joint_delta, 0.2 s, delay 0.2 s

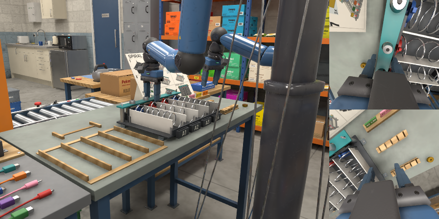R joints -27 -10 121 -6 -99 25, 384 -90 991, 22 -1 -97, 0 -100 1, 58. L joints -4 1 102 0 -103 -65, 438 191 940, 0 0 -100, -93 -36 0, 46. Torso joints 830. Base. Camera -633 744 1219, 83 -48 -27, -50 -87 1

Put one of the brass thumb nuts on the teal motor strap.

L510511549500440525500 B500500500
